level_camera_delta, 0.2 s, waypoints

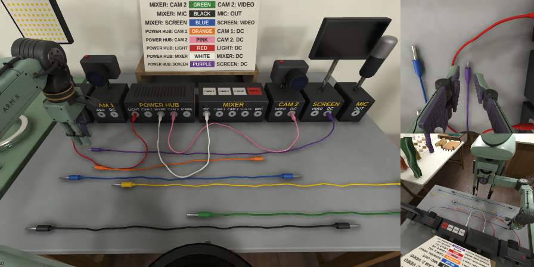R -349 430 407, -6 100 0, 5 0 100, 24. Base. Head 0 46. Camera 1322, 0 72 70, 100 0 0

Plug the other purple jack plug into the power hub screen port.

R515519500500500500500 B500500500 E500500
